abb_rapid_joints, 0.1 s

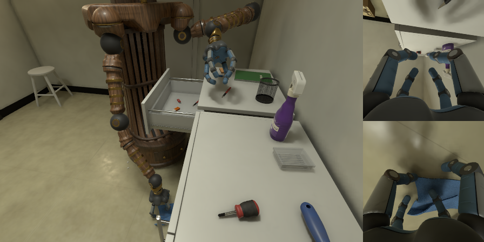R joints 39 29 -88 38 42 -44 -7, 574 -274 20, 6 3 -100, 91 42 7, 49, tips 0 -34 178, 72 0 179, 0 35 179, -72 0 179. L joints 53 107 -85 135 50 -53 30, 678 40 927, 73 -43 -54, 3 80 -60, 50, tips 0 35 179, 35 0 179, 0 -35 179, -35 0 179. Torso joints 17. Camera 1188 -504 1223, -67 45 -59, 56 83 -1
T_ROB_R: MoveAbsJ [38.5,29.3,-88.1,38.3,42.1,-43.7,-6.6], vmax, fine, tool0;
T_ROB_R: g_MoveTo 49.1;
T_ROB_R: Set_thumb [0.0,-34.1,178.5];
T_ROB_R: Set_index [71.8,0.2,178.9];
T_ROB_R: Set_middle [0.2,34.6,178.5];
T_ROB_R: Set_ring [-72.1,-0.3,178.9];
T_ROB_L: MoveAbsJ [53.5,106.8,-84.6,135.1,50.3,-53.1,29.7], vmax, fine, tool0;
T_ROB_L: g_MoveTo 50.3;
T_ROB_L: Set_thumb [0.0,34.8,178.8];
T_ROB_L: Set_index [35.2,-0.3,178.9];
T_ROB_L: Set_middle [0.2,-35.1,178.9];
T_ROB_L: Set_ring [-34.9,0.1,179.1];
Set_torso [16.8];

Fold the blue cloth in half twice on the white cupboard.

T_ROB_R: MoveAbsJ [38.0,29.3,-87.9,37.5,42.5,-43.1,-7.0], vmax, fine, tool0;
T_ROB_R: g_MoveTo 50.7;
T_ROB_R: Set_thumb [0.0,-35.1,179.1];
T_ROB_R: Set_index [72.0,0.3,178.9];
T_ROB_R: Set_middle [0.2,34.7,178.5];
T_ROB_R: Set_ring [-72.3,-0.3,178.8];
T_ROB_L: g_MoveTo 50.2;
T_ROB_L: Set_thumb [0.0,35.2,179.4];
T_ROB_L: Set_index [35.5,0.3,179.0];
T_ROB_L: Set_middle [0.3,-34.9,179.1];
T_ROB_L: Set_ring [-35.4,0.0,179.1];
